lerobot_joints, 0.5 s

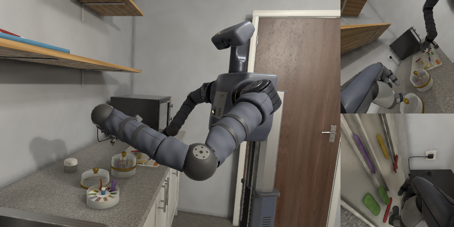R joints -10 83 -41 125 -2 -86 74, 313 -516 40, -19 -64 -74, 94 -33 5, 15, tips 17 26 106, 17 68 108, 6 44 74, -10 40 66, -21 39 60. L joints 54 30 -44 83 108 -69 -57, 555 34 238, 0 -49 -87, 1 87 -49, 8, tips 15 -30 124, 15 -63 125, 7 -44 74, -10 -40 66, -22 -39 60. Torso joints 839. Base. Camera 491 898 463, -17 -98 -13, -98 17 5
{"right_j1.pos": -10.1, "right_j2.pos": 82.5, "right_j3.pos": -40.5, "right_j4.pos": 125.4, "right_j5.pos": -2.2, "right_j6.pos": -85.7, "right_j7.pos": 74.0, "right_grip.pos": 16, "right_thumb_x.pos": 16.9, "right_thumb_y.pos": 25.7, "right_thumb_z.pos": 105.9, "right_index_x.pos": 17.0, "right_index_y.pos": 68.4, "right_index_z.pos": 107.7, "right_middle_x.pos": 6.5, "right_middle_y.pos": 43.6, "right_middle_z.pos": 74.3, "right_ring_x.pos": -9.8, "right_ring_y.pos": 39.8, "right_ring_z.pos": 65.8, "right_little_x.pos": -21.3, "right_little_y.pos": 39.3, "right_little_z.pos": 59.7, "left_j1.pos": 54.3, "left_j2.pos": 29.6, "left_j3.pos": -44.0, "left_j4.pos": 82.9, "left_j5.pos": 108.5, "left_j6.pos": -69.0, "left_j7.pos": -57.3, "left_grip.pos": 9, "left_thumb_x.pos": 14.9, "left_thumb_y.pos": -30.2, "left_thumb_z.pos": 124.3, "left_index_x.pos": 15.2, "left_index_y.pos": -63.5, "left_index_z.pos": 125.0, "left_middle_x.pos": 6.5, "left_middle_y.pos": -43.8, "left_middle_z.pos": 74.3, "left_ring_x.pos": -9.7, "left_ring_y.pos": -39.7, "left_ring_z.pos": 65.9, "left_little_x.pos": -21.7, "left_little_y.pos": -38.7, "left_little_z.pos": 59.9, "t1.pos": 839.4, "forward.pos": 0.0, "left.pos": 0.0, "turn_left.pos": 0.0}

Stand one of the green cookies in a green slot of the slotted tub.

{"right_j1.pos": -10.2, "right_j2.pos": 78.0, "right_j3.pos": -41.5, "right_j4.pos": 121.0, "right_j5.pos": -5.6, "right_j6.pos": -84.0, "right_j7.pos": 73.4, "right_grip.pos": 10, "right_thumb_x.pos": 17.9, "right_thumb_y.pos": 29.7, "right_thumb_z.pos": 105.9, "right_index_x.pos": 18.0, "right_index_y.pos": 63.9, "right_index_z.pos": 107.7, "right_middle_x.pos": 6.5, "right_middle_y.pos": 43.6, "right_middle_z.pos": 74.4, "right_ring_x.pos": -9.9, "right_ring_y.pos": 39.2, "right_ring_z.pos": 65.1, "right_little_x.pos": -21.1, "right_little_y.pos": 39.2, "right_little_z.pos": 59.8, "left_j1.pos": 54.3, "left_j2.pos": 29.5, "left_j3.pos": -44.1, "left_j4.pos": 82.9, "left_j5.pos": 108.4, "left_j6.pos": -68.9, "left_j7.pos": -57.3, "left_grip.pos": 9, "left_thumb_x.pos": 15.0, "left_thumb_y.pos": -30.4, "left_thumb_z.pos": 124.4, "left_index_x.pos": 14.8, "left_index_y.pos": -63.6, "left_index_z.pos": 125.0, "left_middle_x.pos": 6.5, "left_middle_y.pos": -43.7, "left_middle_z.pos": 74.3, "left_ring_x.pos": -9.7, "left_ring_y.pos": -39.7, "left_ring_z.pos": 66.0, "left_little_x.pos": -21.5, "left_little_y.pos": -38.6, "left_little_z.pos": 59.8, "t1.pos": 839.5, "forward.pos": 0.1, "left.pos": 0.0, "turn_left.pos": 0.0}
